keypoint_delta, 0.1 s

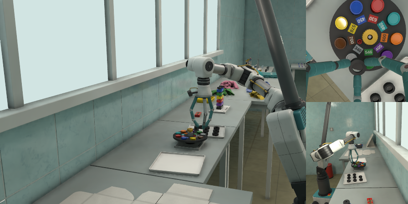R 230 449 1521, 0 100 1, -4 -1 100, 26, tips 0 -20 198, 19 11 199, -15 9 199. Base. Camera 1361, 0 21 98, 100 2 0

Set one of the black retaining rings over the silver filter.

R502510487500500512500501482t500514496i478487492m519489493 B500500500
